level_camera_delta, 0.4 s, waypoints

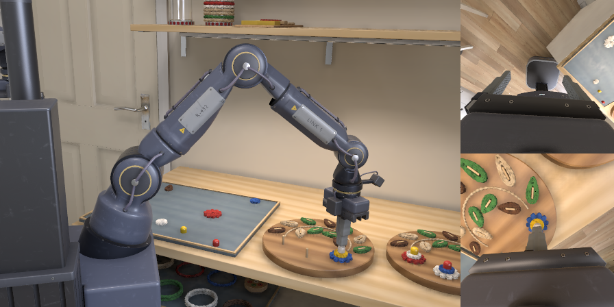R 280 511 1007, 0 100 0, 46 0 -89, 0. L -592 291 1270, 0 100 0, 97 0 23, 110. Base. Camera 582, 0 28 96, 100 -2 0

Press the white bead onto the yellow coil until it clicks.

R501505501500500500500 L500500500500500500500 B500500500
